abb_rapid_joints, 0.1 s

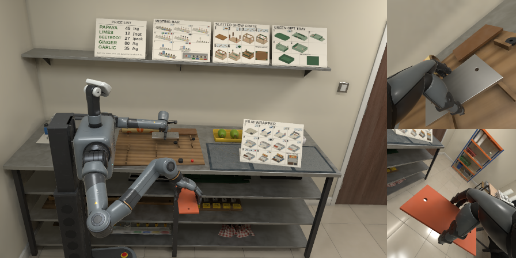R joints 3 63 3 138 49 -87 42, 487 -303 201, -1 0 -100, 100 -1 -1, 84, tips 17 -3 124, 28 97 125, 6 97 125, -17 98 121. L joints -6 65 1 104 27 -96 96, 449 599 80, 0 0 -100, -5 -100 0, 84, tips 16 3 124, 28 -97 125, 6 -98 124, -17 -98 121. Torso joints 676. Base. Camera 286 -1459 1131, 16 89 -43, 99 -15 6
T_ROB_R: MoveAbsJ [3.3,63.1,2.6,138.4,49.4,-87.3,42.3], vmax, fine, tool0;
T_ROB_R: g_MoveTo 84.2;
T_ROB_R: Set_thumb [16.6,-3.4,124.0];
T_ROB_R: Set_index [28.2,97.1,125.1];
T_ROB_R: Set_middle [5.6,97.4,125.0];
T_ROB_R: Set_ring [-17.1,97.6,121.4];
T_ROB_L: MoveAbsJ [-5.9,64.7,0.5,104.4,27.3,-95.7,95.8], vmax, fine, tool0;
T_ROB_L: g_MoveTo 84.1;
T_ROB_L: Set_thumb [16.4,3.1,123.7];
T_ROB_L: Set_index [28.2,-97.1,124.6];
T_ROB_L: Set_middle [5.6,-97.7,124.2];
T_ROB_L: Set_ring [-17.2,-97.8,120.8];
Set_torso [676.2];
Set_base [0.0,0.0,0.0];

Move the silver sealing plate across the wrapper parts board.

T_ROB_R: MoveAbsJ [2.8,63.0,2.8,138.5,49.2,-87.0,42.2], vmax, fine, tool0;
T_ROB_R: g_MoveTo 69.6;
T_ROB_R: Set_thumb [18.2,29.9,124.8];
T_ROB_R: Set_index [32.2,78.1,126.9];
T_ROB_R: Set_middle [2.6,86.4,125.0];
T_ROB_R: Set_ring [-21.1,91.6,122.5];
T_ROB_L: MoveAbsJ [-18.8,63.0,8.7,116.1,26.7,-98.3,98.0], vmax, fine, tool0;
T_ROB_L: g_MoveTo 69.1;
T_ROB_L: Set_thumb [17.9,-34.0,122.4];
T_ROB_L: Set_index [26.2,-75.1,125.6];
T_ROB_L: Set_middle [5.6,-86.7,124.2];
T_ROB_L: Set_ring [-17.1,-92.3,121.7];
Set_torso [677.6];
Set_base [0.2,0.0,0.0];
